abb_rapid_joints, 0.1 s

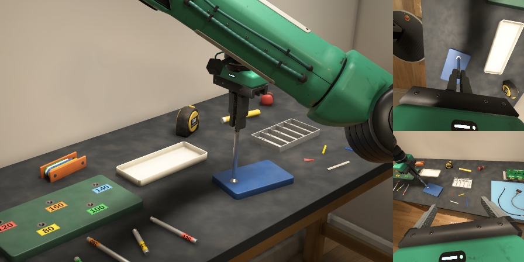R joints 71 31 -44 125 -109 86 26, 522 -29 323, 45 61 -65, 82 -58 2, 110. L joints -29 125 19 118 -68 64 161, 483 385 157, 0 0 -100, 83 55 0, 9. Torso joints 567. Camera -741 662 698, 90 -14 -41, -14 -99 3
T_ROB_R: MoveAbsJ [71.2,31.3,-44.0,125.4,-109.5,85.7,26.2], vmax, fine, tool0;
T_ROB_R: g_MoveTo 110.0;
T_ROB_L: MoveAbsJ [-29.4,125.0,19.0,117.9,-68.4,63.9,161.3], vmax, fine, tool0;
T_ROB_L: g_MoveTo 8.6;
Set_torso [567.4];

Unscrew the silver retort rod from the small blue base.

T_ROB_L: MoveAbsJ [-29.5,124.7,19.4,118.0,-68.5,64.3,158.0], vmax, fine, tool0;
T_ROB_L: g_MoveTo 19.6;
